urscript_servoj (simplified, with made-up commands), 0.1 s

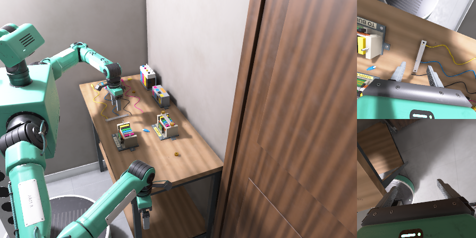R joints 25 72 -28 123 -105 97 -140, 440 -405 32, 0 0 -100, 0 -100 0, 110. L joints 76 67 -77 135 86 -94 -95, 408 278 92, 1 0 -100, -31 95 0, 58. Torso joints 555. Base. Camera 353 -1123 961, 23 79 -57, 97 -26 3
right: servoj([0.4425, 1.2488, -0.4968, 2.1395, -1.8339, 1.6966, -2.4434])
right: rq_move(0)
left: servoj([1.3345, 1.1661, -1.3521, 2.3476, 1.4969, -1.6328, -1.6594])
left: rq_move(121)
set_torso([0.555])
set_base([0.000, 0.000, 0.0000])

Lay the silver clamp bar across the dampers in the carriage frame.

right: servoj([0.4439, 1.2483, -0.4969, 2.1386, -1.8334, 1.6985, -2.4439])
left: servoj([1.2980, 1.1933, -1.3947, 2.3428, 1.4375, -1.5811, -1.7756])
set_torso([0.554])
set_base([0.000, 0.000, -0.0002])
